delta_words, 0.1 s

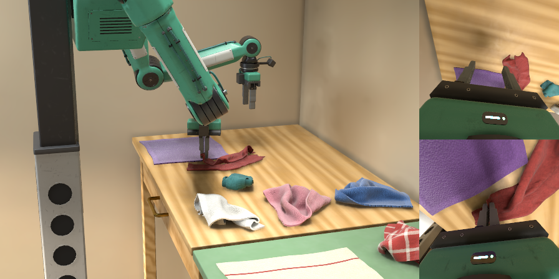R -18 669 1972, 0 100 -2, 100 0 -3, 4. L 144 543 2184, 0 100 0, 27 0 -96, 64. Base. Camera 846, 0 30 95, 100 0 0

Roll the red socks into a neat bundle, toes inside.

R right 1 up 21 away 1 tipaway 0 open 1 L right 0 B500500500
